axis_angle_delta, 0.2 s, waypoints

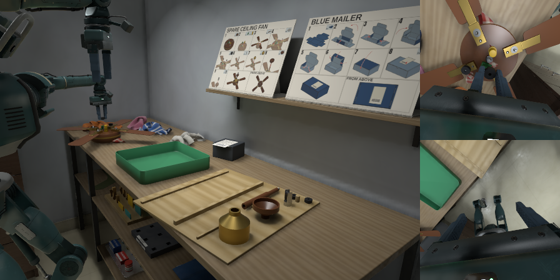R 404 -99 423, 0 0 -100, 0 -100 0, 110. L 161 754 142, 1 0 -100, -78 -63 0, 24. Base. Camera 638 -992 477, 8 96 -26, 100 -8 1

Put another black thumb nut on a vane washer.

right position: 0.0 0.0 0.0
left position: -4.0 1.3 -0.2; rotation: 0.00 0.00 1.00 25.0; gripper: 0.0
base: 0.0 0.0 0.0
